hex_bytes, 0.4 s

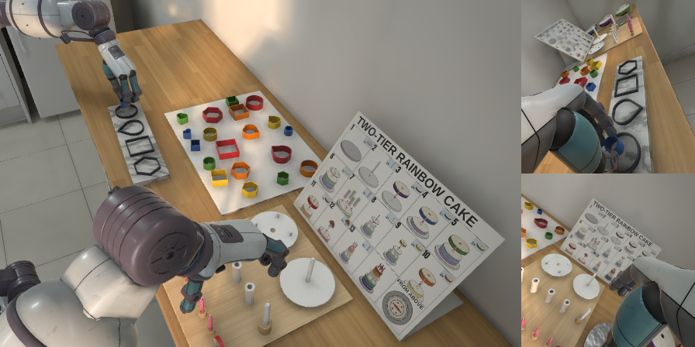R -14 583 352, 0 100 0, 84 0 54, 119, tips 21 -14 152, 30 130 154, 6 130 155. L -378 781 1107, 3 100 -3, -78 4 63, 17, tips 21 -38 152, 33 -79 155, 9 -73 152. Base. Camera 1711, 4 70 71, 100 -6 0

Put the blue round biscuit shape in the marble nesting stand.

80080080080080080000080080080080080080080080080080C809883800800800FBD800800800800800800800800800800800800
